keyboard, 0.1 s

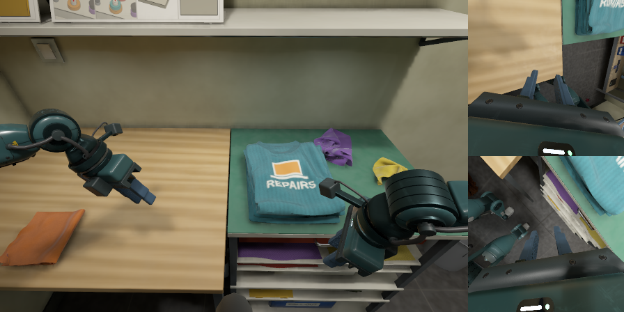R 191 424 220, -16 97 19, 50 -8 86, 32. L -200 392 326, 41 91 9, 86 -36 -35, 33. Base. Head 0 40. Camera 1394, 0 64 77, 100 0 0

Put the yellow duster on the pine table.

B 1 -1 0.0
